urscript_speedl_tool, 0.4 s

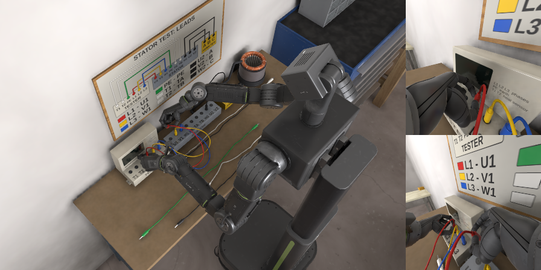R -137 1390 896, -18 70 -69, -97 -1 25, 0, tips 9 32 88, 16 48 92, 5 38 53, -8 36 47, -19 35 42. L -226 1468 810, -21 69 69, 96 0 29, 1, tips 15 -29 90, 18 -48 92, 6 -38 52, -9 -36 47, -18 -35 42. Base. Camera 2383, 0 85 53, 100 -1 0

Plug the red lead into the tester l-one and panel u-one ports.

speedl(in_tool([-0.001, 0.001, 0.000, 0.00, 0.00, 0.00]), a=5) # right
rq_move(255) # right
set_thumb([0.003, 0.000, 0.000]) # right
set_index([0.000, 0.000, -0.003]) # right
set_middle([0.000, 0.000, 0.000]) # right
set_ring([0.000, 0.000, 0.000]) # right
set_little([0.000, 0.000, 0.000]) # right
speedl(in_tool([0.003, -0.002, -0.003, 0.00, 0.00, 0.00]), a=5) # left
rq_move(247) # left
set_thumb([-0.003, 0.035, 0.015]) # left
set_index([0.003, -0.034, 0.019]) # left
set_middle([0.000, 0.000, 0.000]) # left
set_ring([0.000, 0.000, 0.000]) # left
set_little([0.000, 0.000, 0.000]) # left
set_base([0.000, 0.000, 0.000])
